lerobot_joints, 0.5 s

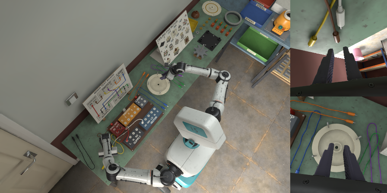R joints 64 74 -64 105 77 -68 15, 521 -378 171, 41 11 -91, 26 -97 0, 23. L joints 82 36 -119 73 91 -102 -4, 381 397 38, -53 48 -70, -67 -74 0, 23. Torso joints 386. Base. Camera 138 430 1825, 21 -33 -92, -77 -63 5
{"right_j1.pos": 64.3, "right_j2.pos": 74.5, "right_j3.pos": -64.4, "right_j4.pos": 105.3, "right_j5.pos": 77.3, "right_j6.pos": -68.3, "right_j7.pos": 15.5, "right_grip.pos": 18, "left_j1.pos": 82.4, "left_j2.pos": 35.7, "left_j3.pos": -119.3, "left_j4.pos": 72.7, "left_j5.pos": 90.8, "left_j6.pos": -101.6, "left_j7.pos": -3.7, "left_grip.pos": 18, "t1.pos": 385.5, "forward.pos": 0.0, "left.pos": 0.0, "turn_left.pos": 0.0}

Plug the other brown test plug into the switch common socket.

{"right_j1.pos": 64.3, "right_j2.pos": 74.5, "right_j3.pos": -64.4, "right_j4.pos": 105.3, "right_j5.pos": 77.2, "right_j6.pos": -68.3, "right_j7.pos": 15.5, "right_grip.pos": 18, "left_j1.pos": 82.0, "left_j2.pos": 25.7, "left_j3.pos": -116.3, "left_j4.pos": 59.8, "left_j5.pos": 92.7, "left_j6.pos": -106.2, "left_j7.pos": -7.7, "left_grip.pos": 18, "t1.pos": 385.5, "forward.pos": 0.0, "left.pos": 0.0, "turn_left.pos": 0.0}
